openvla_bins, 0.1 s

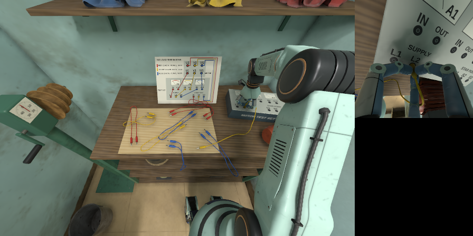R 414 -75 717, 20 62 76, 95 5 -29, 7, tips 0 -12 131, 9 6 132, -10 7 132. Base. Camera 1521, 0 -60 -80

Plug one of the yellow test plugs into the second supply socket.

128 128 128 128 128 128 0 128 128 128 128 128 128 128 128 128 128 128 128
